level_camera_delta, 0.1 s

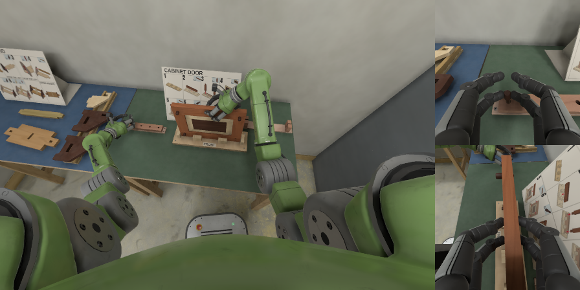R -31 573 466, -65 76 11, 15 -1 99, 16, tips 18 -10 144, 18 21 148, -18 21 148, -18 -10 143. L -490 739 555, 11 45 88, 99 0 -13, 10, tips 19 13 146, 18 -13 147, -18 -12 144, -18 13 144. Base. Head -5 62. Camera 815, 0 88 47, 100 0 0

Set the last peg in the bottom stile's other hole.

R500504498499500500485t500523486i500464484m500466485r500531480 L504487497502502503499t500500500i500500500m500512495r500488494
